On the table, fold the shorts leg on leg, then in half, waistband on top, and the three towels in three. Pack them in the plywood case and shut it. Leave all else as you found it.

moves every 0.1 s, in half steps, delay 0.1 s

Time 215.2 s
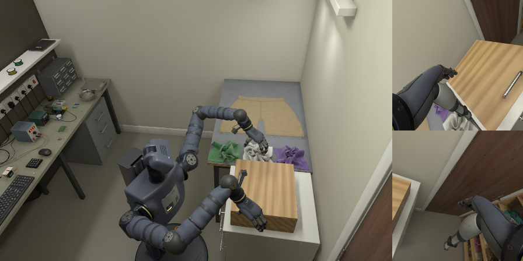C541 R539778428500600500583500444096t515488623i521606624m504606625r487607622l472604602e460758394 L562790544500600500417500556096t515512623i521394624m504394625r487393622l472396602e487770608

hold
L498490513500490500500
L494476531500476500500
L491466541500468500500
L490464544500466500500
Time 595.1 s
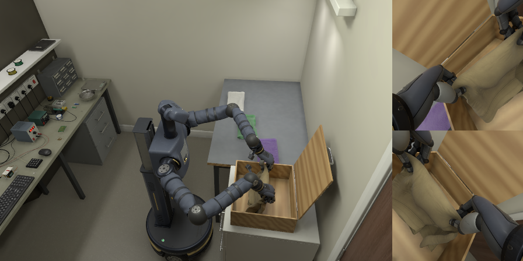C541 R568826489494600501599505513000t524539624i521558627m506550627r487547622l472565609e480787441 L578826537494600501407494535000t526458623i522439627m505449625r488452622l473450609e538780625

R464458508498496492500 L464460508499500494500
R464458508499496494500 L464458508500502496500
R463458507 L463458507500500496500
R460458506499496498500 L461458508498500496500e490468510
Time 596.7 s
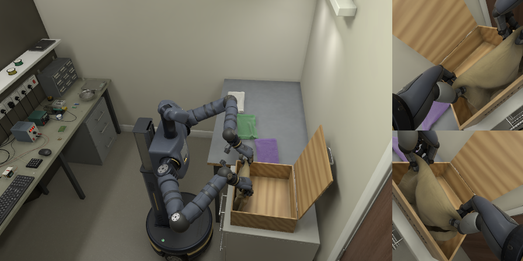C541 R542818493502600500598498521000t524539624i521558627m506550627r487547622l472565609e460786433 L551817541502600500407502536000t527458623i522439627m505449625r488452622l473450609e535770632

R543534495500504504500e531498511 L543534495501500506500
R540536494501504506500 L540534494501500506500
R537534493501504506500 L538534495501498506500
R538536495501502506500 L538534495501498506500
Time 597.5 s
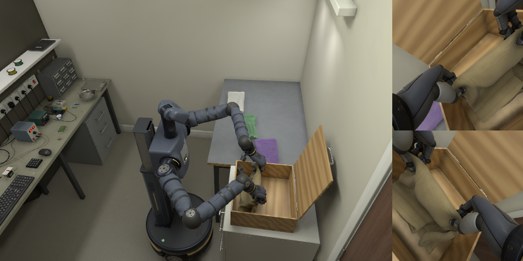C541 R559833491491600502598508516000t524539624i521558627m506550627r487547622l472565609e474789438 L569833539492600502407492535000t526458623i522439627m505449625r488452622l473450609e539782628

R538536495502504508500 L538536495500500509500
R538536495500504509500 L538536495501500511500e503520480
R537536493501504511500 L538536495503500510500e502516474
R537538493501502511500 L537536493503500510500
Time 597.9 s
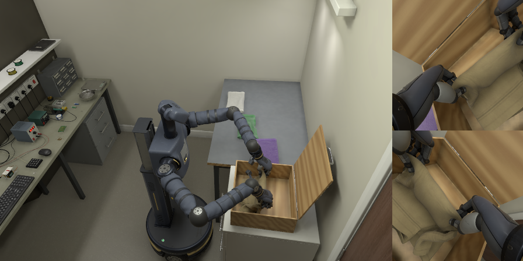C541 R568842490484599503598516514000t524539624i521558627m506550627r487547622l472565609e484792443 L578842538483599503408483535000t526458623i522439627m505449625r488452622l473450609e540788622

R535538493501502511500 L536536494501498511500
R529530495502502508500 L529528495500498509500
R520520498500502504500 L521520497500500504500
R509508500 L509510500
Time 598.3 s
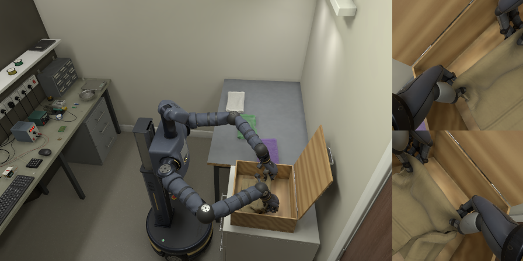C541 R575849488477597505597522513000t524539624i521558627m506550627r487547622l472565609e490794447 L584849537477597504409477534000t526458623i522439627m505449625r488452622l473450609e540792617

R502502499
R499500498500500500500
L500498500
hold
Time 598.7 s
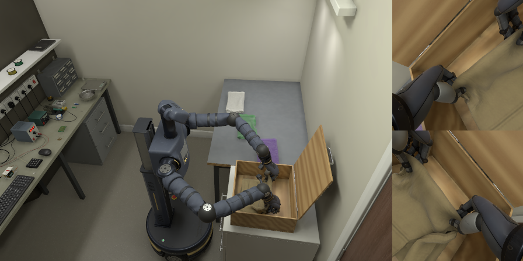C541 R576850488476597505597523513000t524539624i521558627m506550627r487547622l472565609e491795448 L585850537477597505409476534000t527458623i522439627m505449625r488452622l473450609e540793616

L502500499
R506502499500502500500e505494504 L506504499501500502500
R514508497 L512508498
R522516495499502503500 L522516495
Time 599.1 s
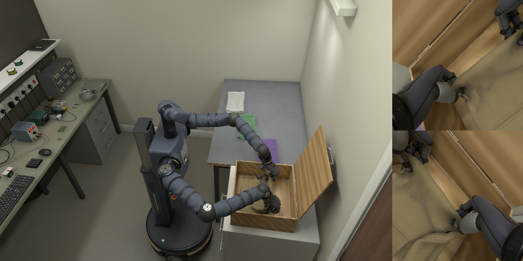C541 R576851488476597505597523512000t524539624i521558627m506550627r487547622l472565609e492794449 L586850536476597505409476534000t526458623i522439627m505449625r488452622l473450609e540794616

R527522495499504503500 L528522494501498502500
R528524494 L528524494
R528524494500504500500 L528524494
R527524495498504496500 L527526495498498496500
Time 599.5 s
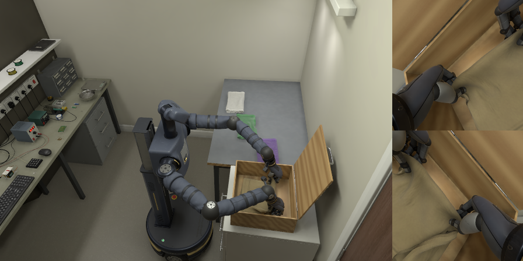C541 R582856486475597505596525510000t524539624i521558627m506550627r487547622l472565609e497797454 L592855535475597505409475534000t526458623i522439627m505449625r488452622l473450609e539798609

R524524494496504493500 L525524496498498492500
R519522497499502494500 L520520498
R514516497500502496500 L512516498500498496500
L508508498
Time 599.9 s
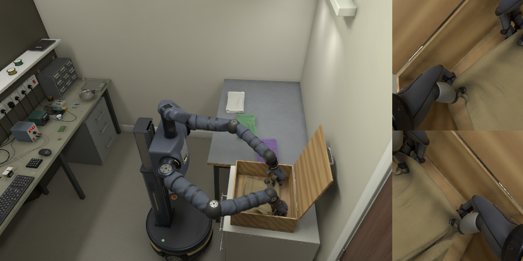C541 R587860486478598505597521508000t524539624i521558627m506550627r487547622l472565609e499800456 L597860534478597504408478533000t526458623i522439627m505449625r488452622l473450609e538801606

R502504499499500498500
R500502500
hold
L500502500
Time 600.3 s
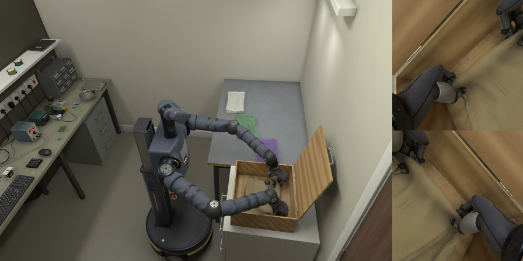C541 R588861485479598504598520507000t524539624i521558627m506550627r487547622l472565609e499800456 L597861534479598504408479533000t526458623i522439627m505449625r488452622l473450609e538801605

R502502499499500498500t495529486i499480492m499493495r499505501l500502501 L502502499499500498500t493475487i498520492m500504497r499494501l498495501
Rt492502498i500502499m498511499r498520503l498511502 L503502501500500496500t490500499i499500498m499487501r498479502l496483503
R503502501498500496500t491476501i500521499m499528499r499529501l499516501 L503502501t489525502i499482499m499472501r499468501l499469501
R504502500500500496500t491469501i499523498m500531500r500526500l501512500 L504500500498498496500t490532502i500478499m500477500r500470499
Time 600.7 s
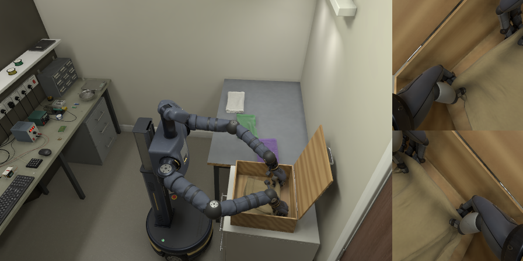C541 R588861485481598504598519507015t520534624i521565627m504563626r486566624l470576611e499800455 L598861534481598504407481533016t520465624i521433626m504434626r486432624l469432612e538801606

R504500498500500496500t494469499i500523497m500521499r502514498l502510499 L504498498498500496500t494532500i500478499m500483499r502483498
R502498499500500496500t498485499i500510499m500509499r502510498l502507499 L502498499500500496500t498515499i500491499m500490499r501494498l502491498
R501498502499500494500t500497499i500503500m500502499 L500498500500500496500t500503500i500499500m500495500
R503498501t500502501 L500500500500500496500t500498500
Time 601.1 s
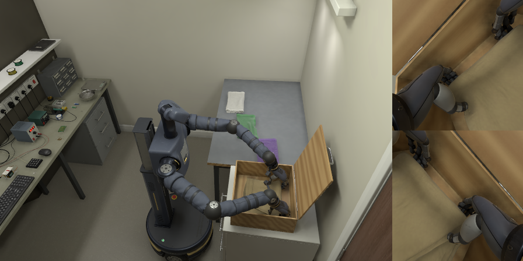C541 R589861485484599504598516507063t514506624i521586625m504584625r488582622l473586610e498800455 L599861534484599503407484533063t515493624i521414625m504416625r487416622l472415610e539801607

R503498501498500496500t500503500i500499500 L503500501500500496500t500498500
R503498501498500496500t500502500 L504500500498500496500
R502500499500500496500 L503498501498500496500
R502500499500500496500 L502498499498500496500
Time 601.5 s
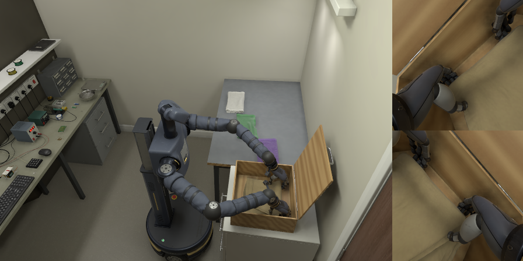C541 R590861485487599502599513507060t515510624i521584625m504584625r488584622l473587609e497800454 L599861534487599503406487533060t515491624i521416626m504416625r487416621l473413609e539801608

R502500499500500496500 L502498499500500496500
R503500501498500496500 L502500499500500496500
R503500501498500496500 L503500501500500496500
R503498501500500496500 L503500501498500496500
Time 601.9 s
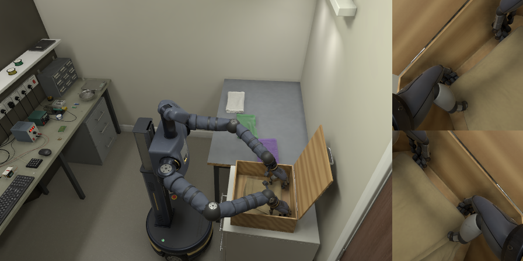C541 R590861485490599502599510507060t515510624i521584625m504584625r488584622l473587609e497800454 L600861533490599502406490533060t515491624i521416626m504416625r487416621l473413609e539801609

R502498499500500496500 L502500499498500496500
R502500499500500496500 L502500499500500496500
hold
hold
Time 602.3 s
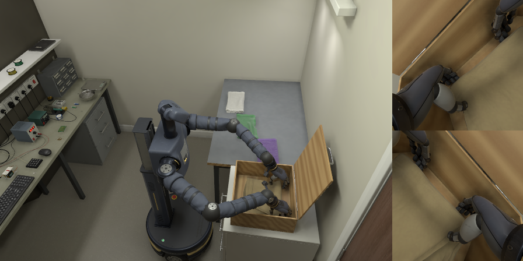C541 R591861485493600502600507507060t515510624i521584625m504584625r488584622l473587609e496801453 L601861533493600502406493533060t515491624i521416626m504416625r487416621l473413609e539801609

hold
R502488499499500498500e503488501 L503488501499500498500e500488504
R504476498498500496500 L503476501498502496500e503482505
R502462499499498494500 L502464499500502496500e502478508
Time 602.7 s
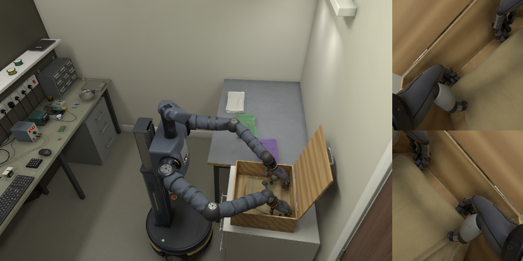C541 R592859485494600501600506507060t515510624i521584625m504584625r488584622l473587609e496799453 L601859533494600501406494533060t515491624i521416626m504416625r487416621l473413609e539799610

R500456500499496494500 L500456500499504494500e500476513
R498452501 L497452499
R495452503499500498500 L494452501499504498500
R490452503 L490452503499504498500
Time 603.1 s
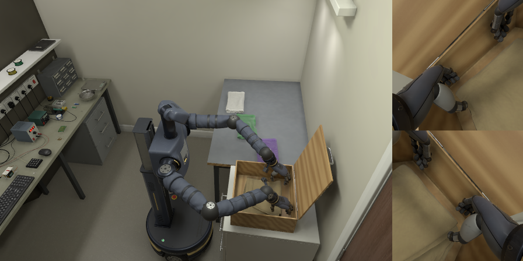C541 R591850485497600500600503509060t515510624i521584625m504584625r488584622l473587609e495796451 L601850533497600501406497535060t515491624i521416626m504416625r487416621l473413609e539795612

R486454503499500498500 L487454505499504498500
R481452506501500497500 L480454504499504498500
R478456505501500497500 L477454503499504498500
R480464502e485476490 L480464504501502497500
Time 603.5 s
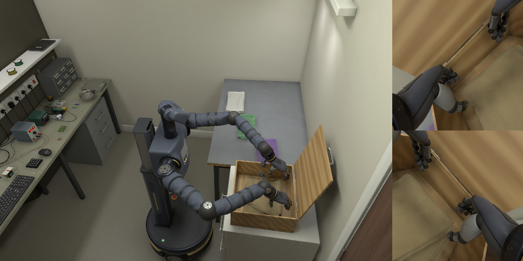C541 R588840486499600500600501508060t515510624i521584625m504584625r488584622l473587609e492792449 L598840534499600500408499538060t515491624i521416626m504416625r487416621l473413609e539790616

R483476502499500498500e489480492 L483476502501502497500
R492486502e493492495 L492488502
hold
hold
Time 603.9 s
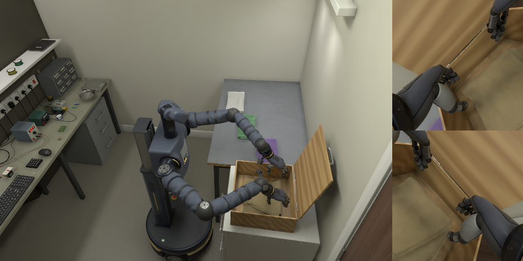C541 R585835486500600500600500508060t515510624i521584625m504584625r488584622l473587609e489789447 L595835534500600500408500539060t515491624i521416626m504416625r487416621l473413609e539786618

hold
hold
R499482510t500501500i500499500m500499500r500499500l500499500 L501482511498502501500t500497500i500501500m500501500r500501500l500501500
R499464523501502502500 L503464523499504503500t501492500i500503500m500502500
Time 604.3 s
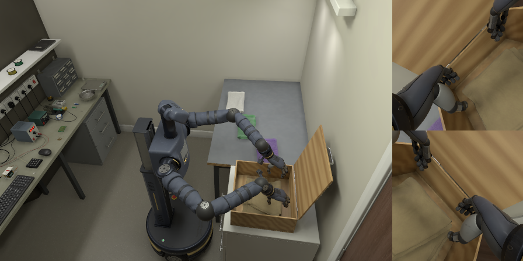C541 R585834486500600500600500508059t515510624i521584625m504584625r488584622l473586609e489788447 L595834535500600500408500540059t515490624i521416626m504416625r487416621l473413609e539786619

R500446538501504502500 L505446538501506502500t500497500i500501500m500501500e497472531
R502440549499506503500 L509440550501508502500t500502500e494468540
R503452555499506503500 L510452556501508502500
R504472557499506503500 L512472560501508502500
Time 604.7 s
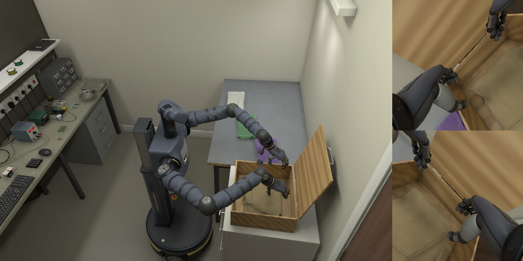C541 R586824495499600500600501505058t515510624i521584625m504584625r488584622l473586609e492784451 L597824543499600500410499544055t515488624i521417626m504417625r487416621l473414609e539781625

R506488561501506502500 L516488562499506503500
R508496564501504502500 L517496564499504503500
R509500568501504502500e533490539 L516500567501504502500
R510502572e533486544 L515500569501506502500
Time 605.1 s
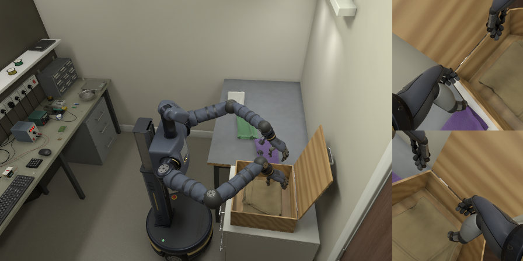C541 R587822508497600501600503501058t515510624i521584625m504584625r488584622l473586609e499781458 L599822557497600501412498548057t515489624i521417626m504417625r487416621l473414609e538782636

R511500574500504500500 L519502572501506502500
R514500576500504500500 L520502575501504502500
R516502580501504502500 L521502577501504502500e486504546
R515504583501504502500 L522502579501504502500e485504544
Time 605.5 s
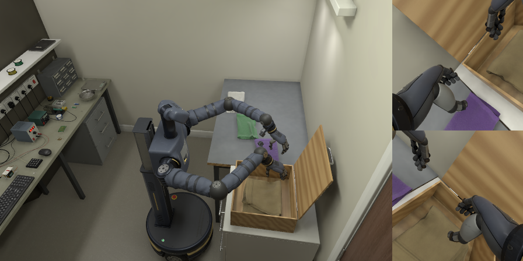C541 R589822525497600501600503498058t515510624i521584625m504584625r488584622l473586609e506779468 L603822573496600501414496551057t515489624i521417626m504417625r487416621l473414609e535784646

R517504586501504502500 L524502582501506502500e484508543
R519504585500504500500 L524504582
R516504571500504500500 L521504568500504500500
R510502552 L516504550
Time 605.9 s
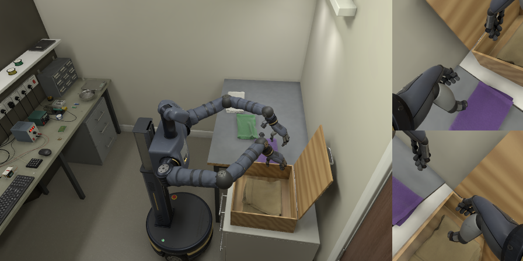C541 R594823545495600501600505495058t515510624i521584625m504584625r488584622l473586609e515778486 L609823592496600501416495554057t515489624i521417626m504417625r487416621l473414609e532786657

R505500527 L507502526501502502500
L501498506
hold
hold
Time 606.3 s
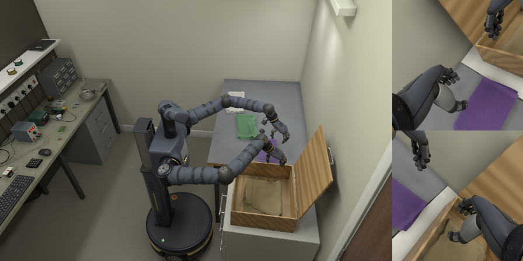C541 R594823548495600502600505494058t515510624i521584625m504584625r488584622l473586609e516779490 L610823595495600502417495555057t515489624i521417626m504417625r487416621l473414609e531787658

B500500501
B500500511
B500500529
R500500504 L500500504 B500500546
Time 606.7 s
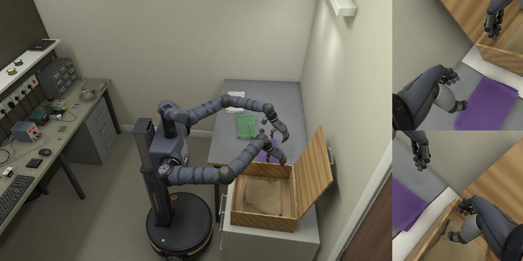C541 R595823553495600502600505498058t515510624i521584625m504584625r488584622l473586609e518779493 L609823601495600502415494552057t515489624i521417626m504417625r487416621l473414609e528787661

L499500510 B500500555
B500500554
B500500544
B500500527
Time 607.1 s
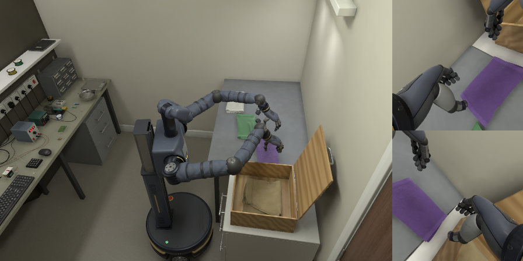C541 R596823578495600501599505512058t515510624i521584625m504584625r488584622l473586609e527779505 L602823628495600501408495539057t515489624i521417626m504417625r487417621l473414609e516787673

L501498493
R501500493 L502500492
L502500495
hold
